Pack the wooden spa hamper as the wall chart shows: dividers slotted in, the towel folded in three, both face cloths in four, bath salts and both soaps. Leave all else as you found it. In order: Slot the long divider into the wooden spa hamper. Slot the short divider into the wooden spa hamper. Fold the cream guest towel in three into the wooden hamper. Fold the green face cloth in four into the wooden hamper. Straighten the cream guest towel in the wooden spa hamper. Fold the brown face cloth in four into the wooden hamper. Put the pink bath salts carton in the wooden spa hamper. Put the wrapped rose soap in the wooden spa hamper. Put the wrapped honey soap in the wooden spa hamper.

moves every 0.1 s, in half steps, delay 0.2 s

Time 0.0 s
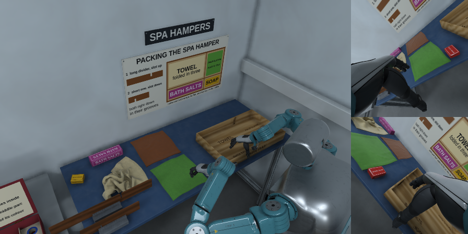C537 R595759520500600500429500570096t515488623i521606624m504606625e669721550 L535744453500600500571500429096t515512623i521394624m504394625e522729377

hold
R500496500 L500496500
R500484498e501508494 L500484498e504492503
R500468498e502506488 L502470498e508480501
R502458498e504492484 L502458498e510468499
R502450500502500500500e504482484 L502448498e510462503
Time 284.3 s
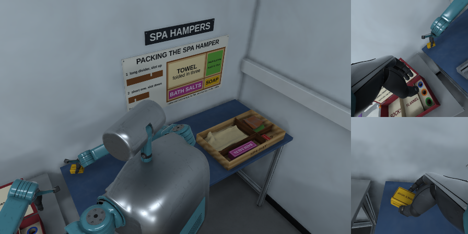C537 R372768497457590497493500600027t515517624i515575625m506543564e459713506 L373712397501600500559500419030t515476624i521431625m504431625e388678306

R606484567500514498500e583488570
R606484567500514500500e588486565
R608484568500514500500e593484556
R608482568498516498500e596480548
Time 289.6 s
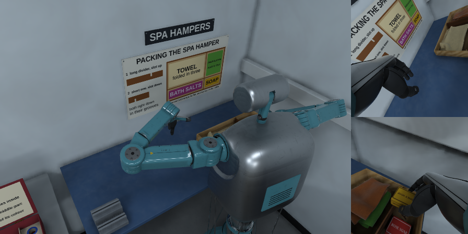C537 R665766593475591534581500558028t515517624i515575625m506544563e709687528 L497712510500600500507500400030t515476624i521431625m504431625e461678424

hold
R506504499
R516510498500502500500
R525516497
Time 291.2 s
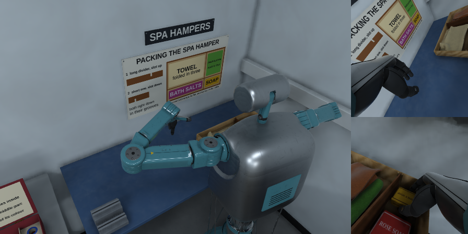C537 R672788592476591535583500556028t515517624i515575625m506544563e706695531 L497712510500600500507500400030t515476624i521431625m504431625e461678424

Rt500499500i500501500m500499500
Rt500499500i500501500m500499501
Rt500498500i500502500
Rt500498500i500502500
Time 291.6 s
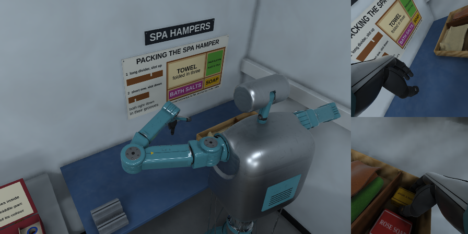C537 R672788592476591535583500556031t515515625i515577625m506544563e705696532 L497712510500600500507500400030t515476624i521431625m504431625e461678424

Rt500496500i500503500
Rt500498500i500503500m500500503
Rm500500505
Ri500502500
Ri500502500m500500502
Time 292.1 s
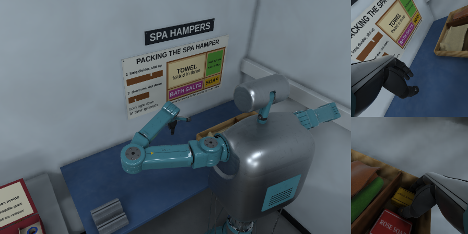C537 R672788592476591535583500556034t515512625i515579625m506544566e705696532 L497712510500600500507500400030t515476624i521431625m504431625e461678424

R502496500i500502500
R502490500i500502500
R502474500
R502460500i500502500
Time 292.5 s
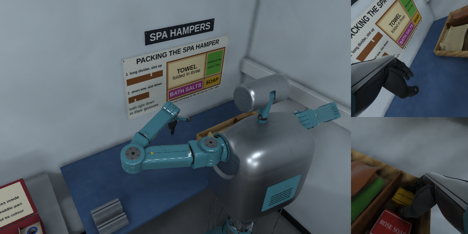C537 R672787592476591535583500556035t515512625i515580626m506544568e706695531 L497712510500600500507500400030t515476624i521431625m504431625e461678424

R500444500
R498434500m500500502
R498430502i500499500m500500504
R498428502t500497500i500503500m500500504
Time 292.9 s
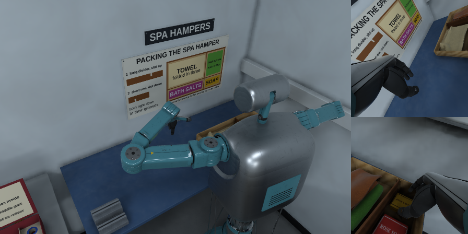C537 R672776592476591535583500556036t515512625i515582626m506544569e709689528 L497712510500600500507500400030t515476624i521431625m504431625e461678424

R488428502t500492500i500508500m500500503
R475428503t500487500i500514500m500500502
R463428503t500485500i500514500
R455428504m500500501
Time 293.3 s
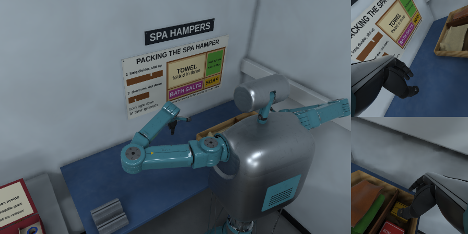C537 R669761593476591535583500556047t515505625i515590626m506544573e711683525 L497712510500600500507500400030t515476624i521431625m504431625e461678424

R451428503
R453432503
R461446505
R473462502
